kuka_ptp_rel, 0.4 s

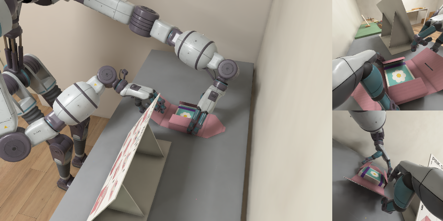R joints 35 24 -47 121 -28 -78 60, 637 -45 60, 46 -7 -88, 88 -12 47, 40, tips 22 16 145, 22 99 146, 8 54 93. L joints 88 7 -69 29 106 -86 -68, 808 3 31, -38 0 -92, 0 100 0, 119, tips 21 27 144, 30 -144 144, 6 -143 144. Torso joints 500. Base. Camera 956 -832 886, -23 68 -69, 95 30 -2

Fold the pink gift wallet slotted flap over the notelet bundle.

R: PTP_REL {A1 6.33, A2 -1.28, A3 1.64, A4 -3.68, A5 2.05, A6 1.86, A7 -1.37}
L: PTP_REL {A1 0.09, A2 -0.20, A3 0.01, A4 -0.41, A5 0.01, A6 -0.07, A7 -0.18}
L: SET_thumb({thumb_x 0.0, thumb_y 2.2, thumb_z -1.1})
L: SET_index({index_x 0.0, index_y -1.0, index_z -0.7})
L: SET_middle({middle_x 0.0, middle_y -1.3, middle_z -0.6})
